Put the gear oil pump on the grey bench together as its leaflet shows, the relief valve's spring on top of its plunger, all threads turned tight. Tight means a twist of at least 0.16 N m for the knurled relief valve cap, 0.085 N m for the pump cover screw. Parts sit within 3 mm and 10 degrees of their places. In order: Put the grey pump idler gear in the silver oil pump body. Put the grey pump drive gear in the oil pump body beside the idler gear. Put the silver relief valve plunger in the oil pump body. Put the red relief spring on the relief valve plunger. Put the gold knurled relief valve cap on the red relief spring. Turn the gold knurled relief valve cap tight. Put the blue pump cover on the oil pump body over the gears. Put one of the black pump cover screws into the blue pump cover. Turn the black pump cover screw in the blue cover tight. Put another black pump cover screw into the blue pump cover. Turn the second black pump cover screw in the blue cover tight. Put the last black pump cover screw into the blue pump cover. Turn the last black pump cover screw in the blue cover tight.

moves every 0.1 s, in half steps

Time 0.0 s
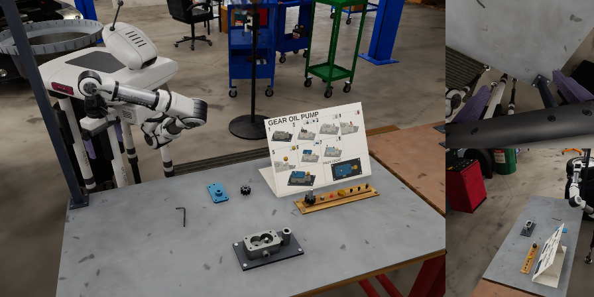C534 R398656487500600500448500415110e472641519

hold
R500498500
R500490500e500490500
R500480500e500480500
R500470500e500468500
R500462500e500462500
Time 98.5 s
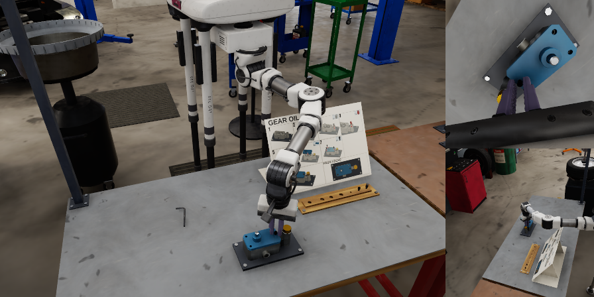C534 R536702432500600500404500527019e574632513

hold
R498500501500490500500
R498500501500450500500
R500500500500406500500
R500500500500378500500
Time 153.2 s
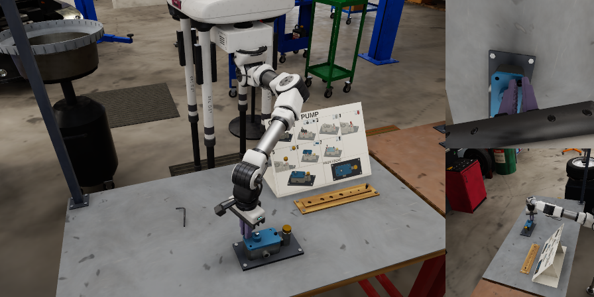C534 R513702430500600500438500578009e555617505

hold
R498500501500528500500
R498500501500574500500
R498500501502612501500
R500500500502626501500
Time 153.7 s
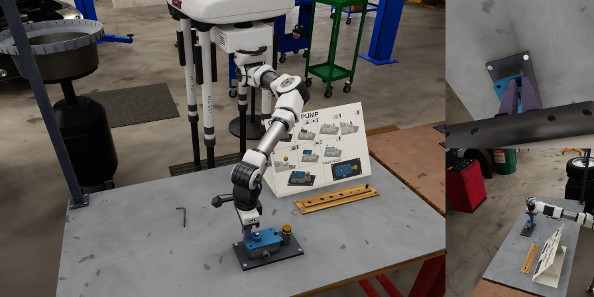C534 R513702430500600500476500597009e556619505

R500500500501628502500
R500500500501628502500
R498500501501628502500
R498500501501628502500
R498500501501628502500
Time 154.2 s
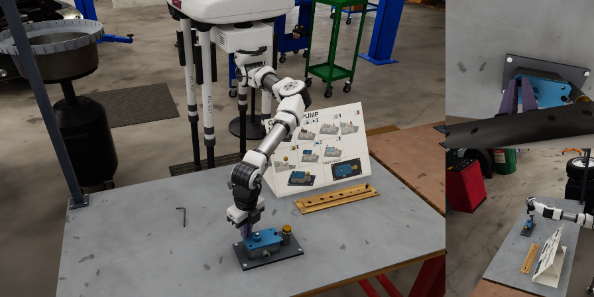C534 R513702430501600500582500557009e558622505

R498500501501628502500
R498500501502630501500
R498500501502630501500
R498500501502628501500
R498500501501628504500
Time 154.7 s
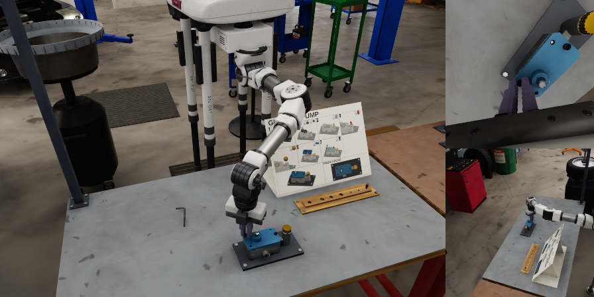C534 R513702430501600500588499452009e559625506

R498500501501628504500
R498500501501628502500
R498500501502628501500
R498500501502628501500
R498500501502628501500
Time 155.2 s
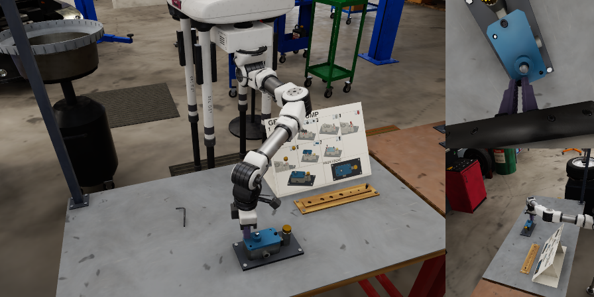C534 R513702430501600500497500400009e560628506

R498500501501628502500
R498498501502630501500
R498498501502630501500
R498498501502628501500
R498498501501628502500
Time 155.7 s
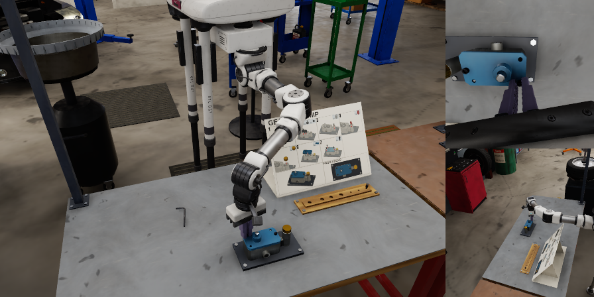C534 R513702430500600500409500458009e560630506

R498498501501628502500
R498498501502628501500
R498498501502602501500
R498498501500556500500
hold
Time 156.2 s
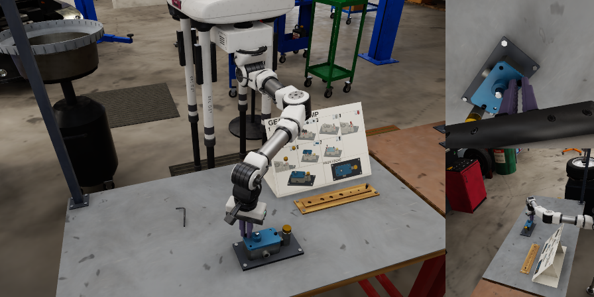C534 R513702430501600500407501536009e560631506

hold
hold
R498498501500500500510
R498498501500500500508
hold
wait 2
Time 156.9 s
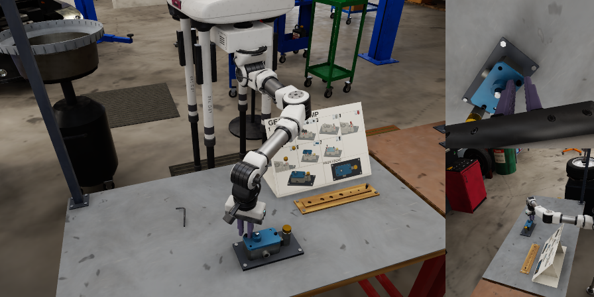C534 R512702430501600500407501536017e560631506

hold
R500498500500488500500
R498492501500470500500
R496490501500442500500
R496494501500410500500
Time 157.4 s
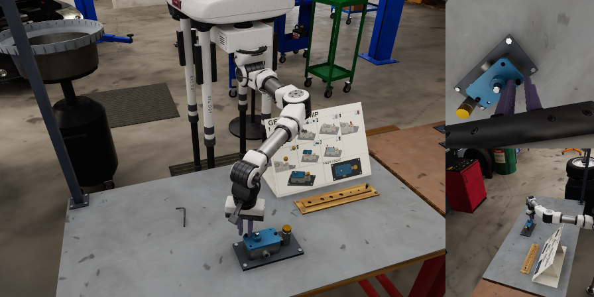C534 R512700430500600500400500510017e560630506

R499498502500388500500
R498500501499380498500
R500500500499380498500
R500500500498380499500
R502500499498378499500
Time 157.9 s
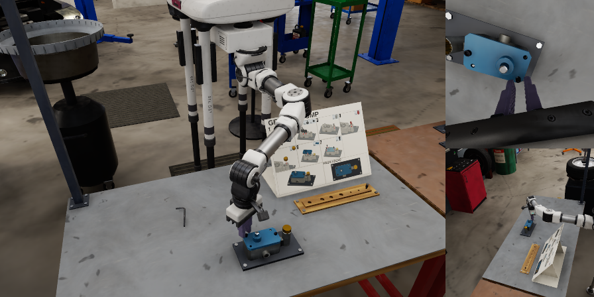C534 R512700430500600500440500420017e560629506

R500500500500378500500
R498500501500378500500
R500500500499380498500e499488502
R500500500499380498500
R500498500498380499500
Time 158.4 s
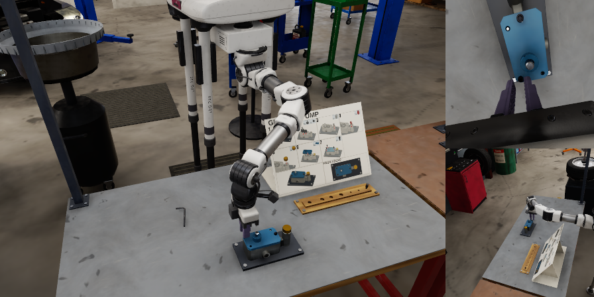C534 R512700430500600501539500408017e559627506

R500500500498378499500
R502500499499378498500
R500500500500378500500
R500500500498380501500
R501500502498380499500
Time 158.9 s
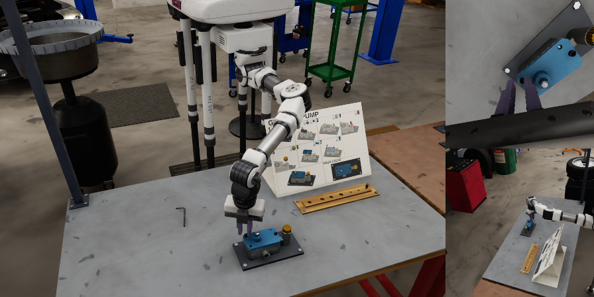C534 R512700430500600500599500487017e559625506

R502500499499378498500e494484500
R500500500499378498500
R500500500499380498500
R498498501498380499500
R500500500500378500500
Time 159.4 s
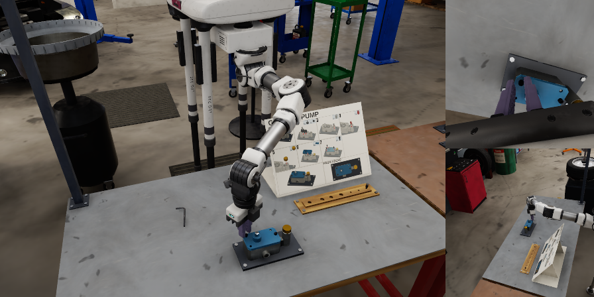C534 R512700430500600500561500579017e557621506

R500500500500378500500
R500500500499380498500
R500500500499380498500
R502500499499380498500
R504502499499394498500
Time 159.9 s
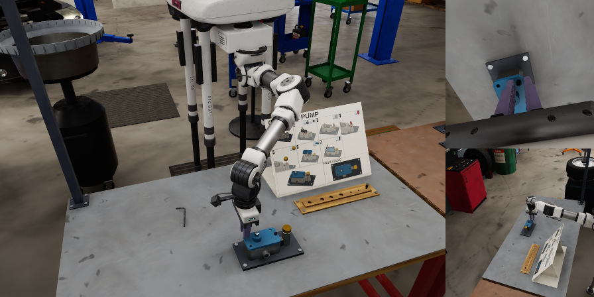C534 R512700430500600500463500593017e556618505

R504508499499420498500
R502510499500450500500
hold
R498502501500494500500
hold
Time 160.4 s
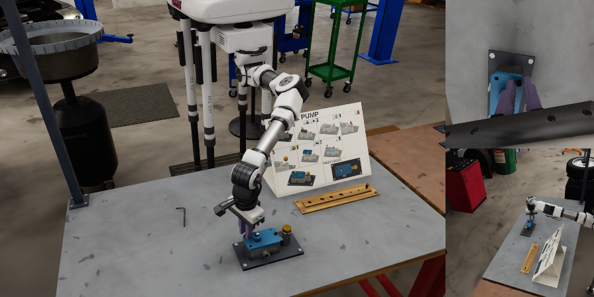C534 R512702430500600501437500577017e555617505

hold
R500500500500500500483
hold
hold
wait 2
R499500502
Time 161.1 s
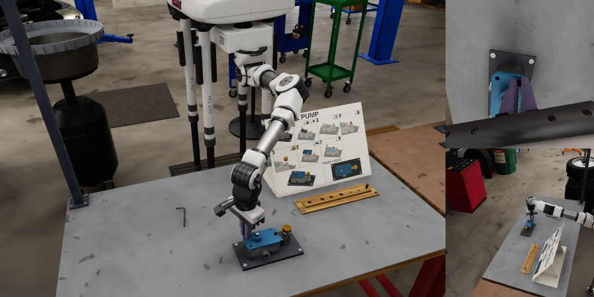C534 R513702430501600500436500577008e555617505

R499500502500510500500
R499500502501550502500
R499500502501596502500
R499500502502622501500
R499500502502630501500
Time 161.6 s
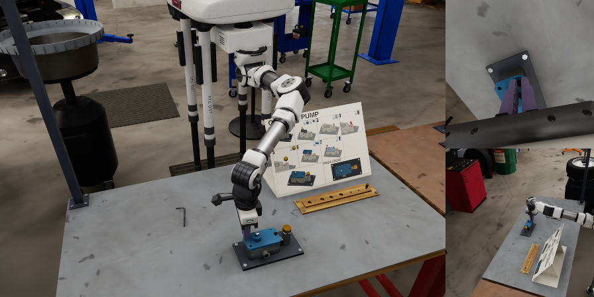C534 R513702430501600500495500600008e556619505

R499500502502630501500
R498500501501630502500
R498500501501630502500
R498500501502630501500
R498500501502630501500
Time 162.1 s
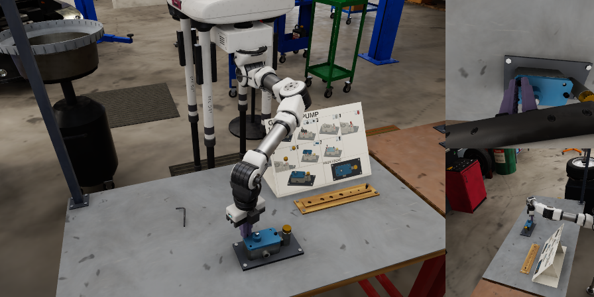C534 R513702430501600500587499549008e558623506

R498500501502630501500
R498500499501630504500
R498500499501630504500
R498500499501630504500
R498500499501628502500
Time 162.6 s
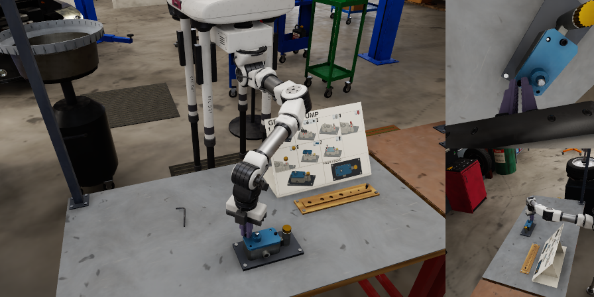C534 R513702430501600500582500443008e559626506

R498500499501628502500
R498500499501630502500
R496500499501630502500
R496500501502630501500
R496500501503630503500
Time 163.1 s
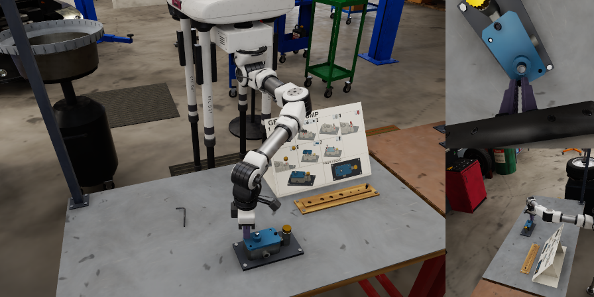C534 R513702430501600500497500400008e560628506

R496500501503630503500
R496500501503630503500
R496502501501630502500
R496502501502628501500
R496502501502628501500
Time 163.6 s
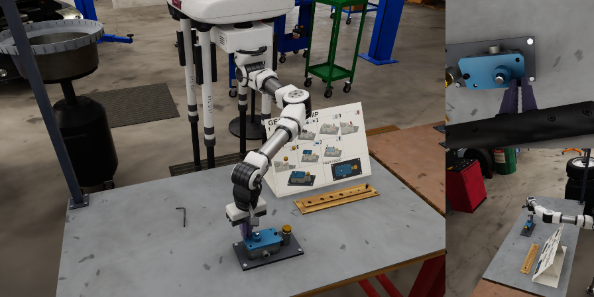C534 R513702430501600500405501468008e560630506

R499502502502630501500
R499502502501622502500
R499502502501580502500
R499500502502534499500
hold
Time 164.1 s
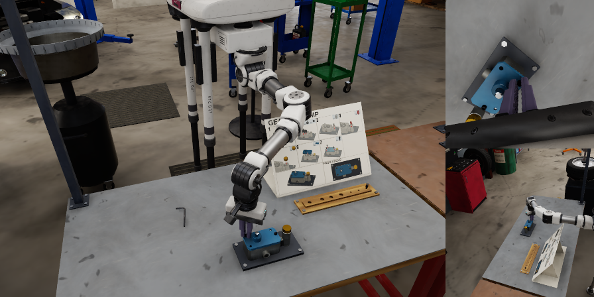C534 R513702430501600500407501536008e560631506

hold
R499500502501500502510
R499500502501500502509
hold
hold
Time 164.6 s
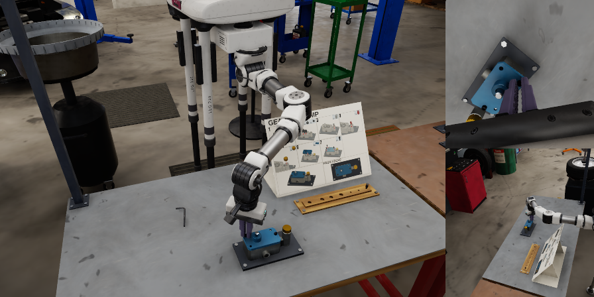C534 R513702430500600500407500536011e561631506

hold
hold
R500500500500496500500
R500496500500480500500
R498490501499460498500
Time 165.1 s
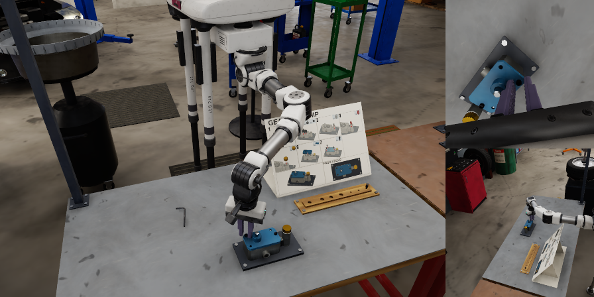C534 R512701430500600500404500528017e561631506

R498490501499426498500
R496496501499398498500
R498500501500382500500
R498500501500380500500
R500500500498378499500
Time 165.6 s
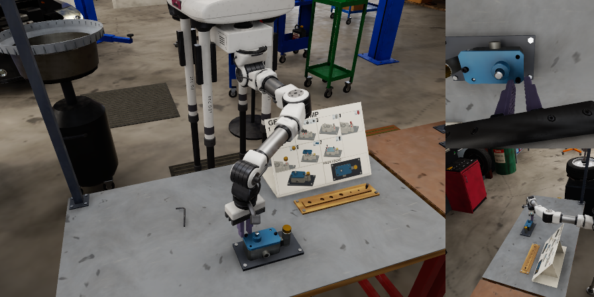C534 R512701430500600501418500442017e560630506

R500500500498378499500
R500500500499380498500e496488499
R500500500500380500500
R498500501500380500500
R500500500498378499500
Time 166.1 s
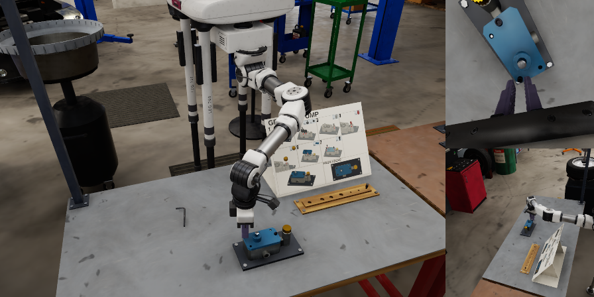C534 R512701430500600501508500400017e559627506

R500498500498378499500
R500500500499378498500
R502500499500380500500
R500500500500380500500
R500500500498378499500
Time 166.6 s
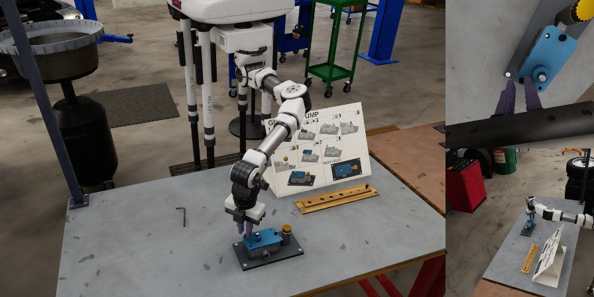C534 R512700430500600501590500457017e559625506

R500500500499378498500
R500500500499380498500e494484500
R500500500499380498500
R500500500498378499500
R500500500498378499500
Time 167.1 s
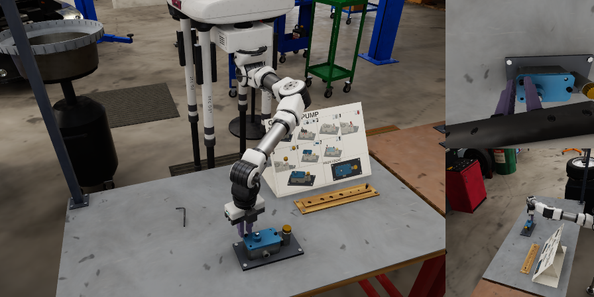C534 R512701430500600500582500557017e558622505

R500500500499380498500
R498500501500380500500
R500500500499378498500
R502500499498378499500
R502500499499380498500
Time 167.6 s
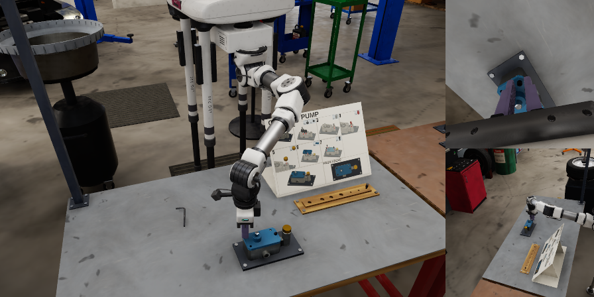C534 R512701430500600500493500600017e556619505

R504500499500384500500
R504504499500406500500
R502510499499434498500
R500510500499466498500
hold
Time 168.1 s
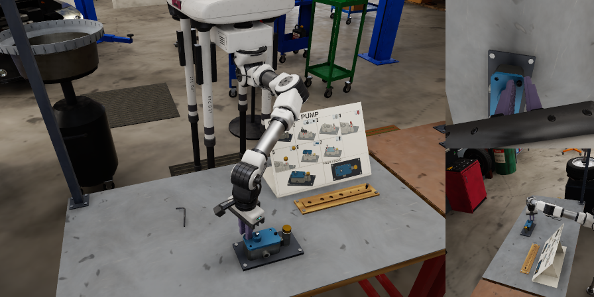C534 R512702430501600500437500578017e555617505

hold
hold
R500500500500500500483
hold
hold
hold
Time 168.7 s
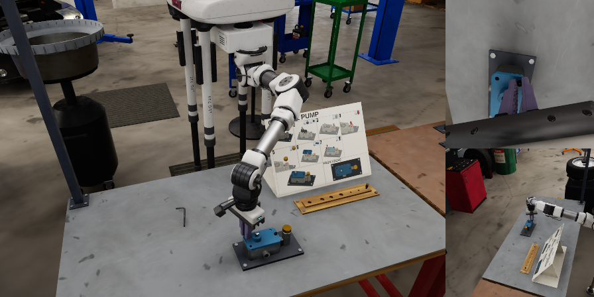C534 R513702430501600500437500577009e555617505

R499500502
hold
R499500502501528502500
R499500502501574502500
R499500502502612501500
R499500502502628501500
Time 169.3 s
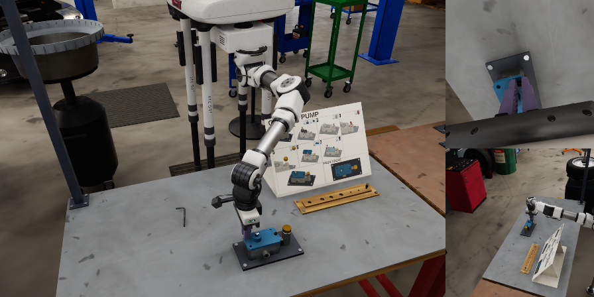C534 R513702430501600500484500599009e556619505

R499500502502630501500
R500500500501630502500
R500500500502630501500
R500500500502630501500
R498500501502630501500
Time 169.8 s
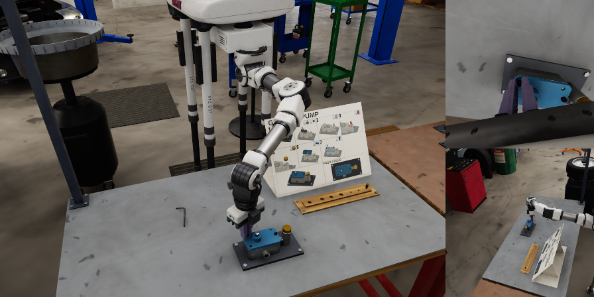C534 R513702430501600500582499558009e558623505

R498500501501628502500
R498500501501628502500
R498500501501628502500
R498500501501630502500
R498500501503630503500
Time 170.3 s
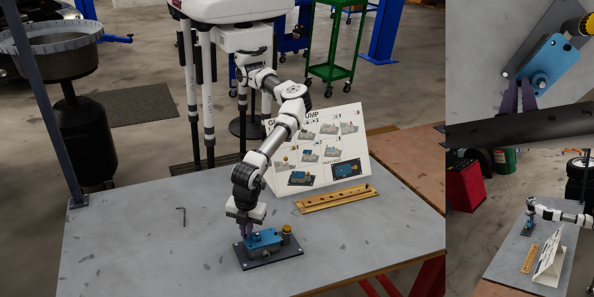C534 R513702430501600500588499452009e559626506

R498500501503630503500
R498500501502628501500
R498500501501628502500
R498500501501628502500
R496500501503630503500
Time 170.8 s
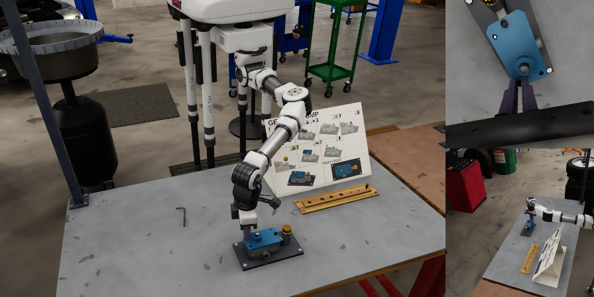C534 R513702430501600499497500400009e560628506

R496500501502630501500
R496502501502630501500
R496502501502628501500
R498502501502628501500
R499502502502628501500
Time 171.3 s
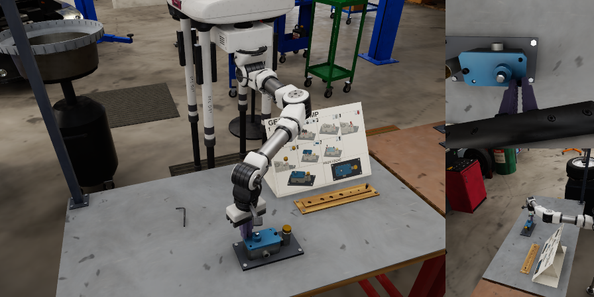C534 R513702430500600500409500458009e560630506

R499502502502630501500
R499502502502630501500
R499502502502602501500
R499502502501556502500
hold
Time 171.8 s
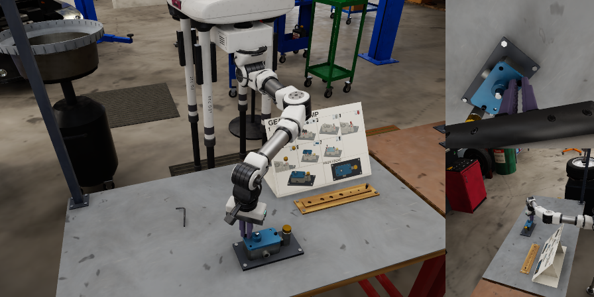C534 R513702430500600500407500536009e560632506

hold
R499502502502498499500
hold
hold
R499502502500500500510
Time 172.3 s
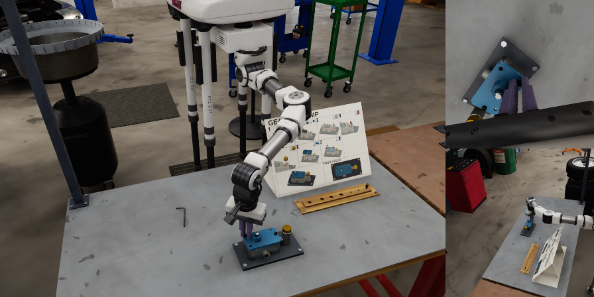C534 R513702430500600500407500537009e560632506

R499502502500500500508
hold
R499502502502498499500
hold
hold
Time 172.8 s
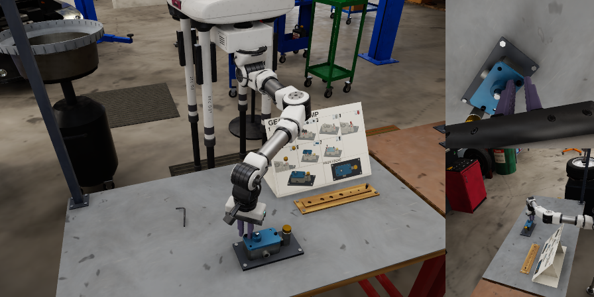C534 R512702430500600500407500537017e560632506

R502498499500496500500
R500494500500480500500
R498488501500458500500
R496490501500426500500
R496496501499398498500
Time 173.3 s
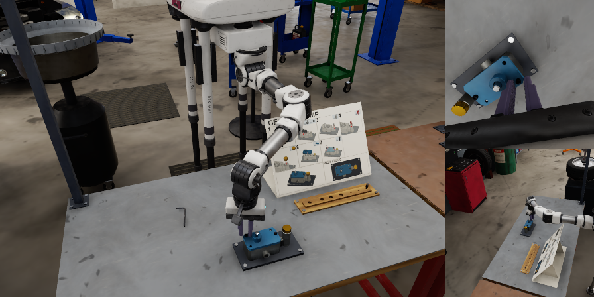C534 R512701430500600501400500501017e560631506

R498500501499382498500
R498500501498380499500
R500500500498380499500
R500500500499378498500
R500500500500378500500e496484499
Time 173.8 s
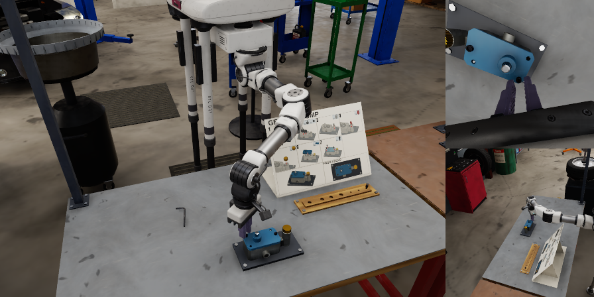C534 R512701430501600500449501414017e560629506

R500500500500378500500
R502500499498380499500
R500500500498380499500
R500500500499380498500
R500500500500378500500
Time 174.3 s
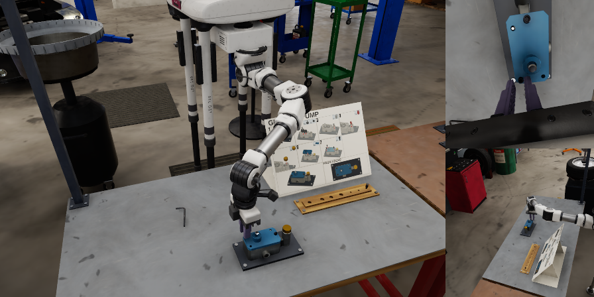C534 R512701430500600500548500412017e559626506

R500500500500378500500
R502500501498378499500
R500500500499378498500
R500500500499380498500
R500500500499380498500
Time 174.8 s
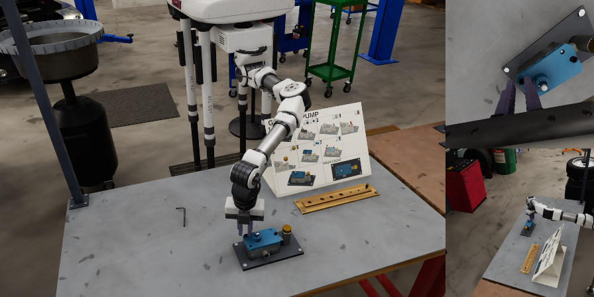C534 R512701430500600500600500497017e558624505

R500500500498380499500
R498498501498378499500
R500500500499378498500
R500500500500378500500
R500500500500380500500
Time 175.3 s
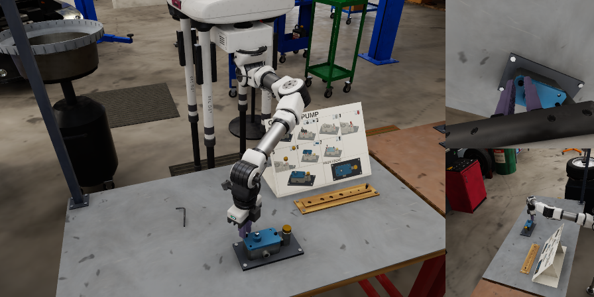C534 R512701430500600500561500579017e557621505

R500500500499380498500
R500500500499380498500
R502500499499378498500
R504500499498382499500
R504506499498406499500
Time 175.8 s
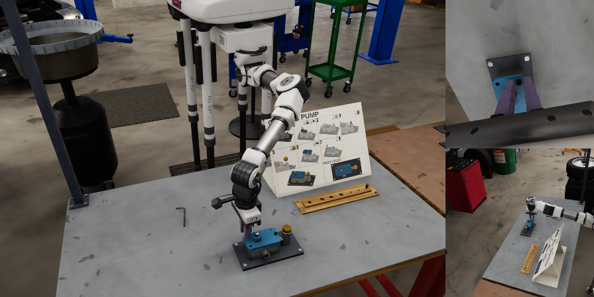C534 R512701430500600500463500593017e556618505

R502510499500436500500
R500510500500466500500
hold
hold
hold
R500500500502500499483
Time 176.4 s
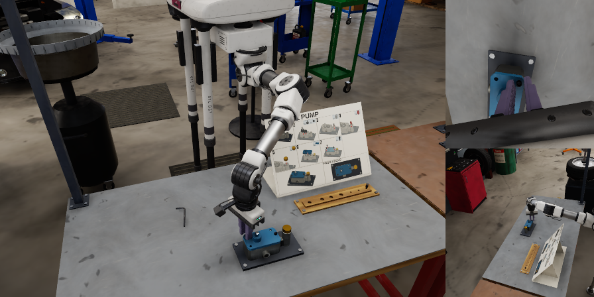C534 R512702430500600500437500578017e555617505

hold
hold
hold
hold
hold
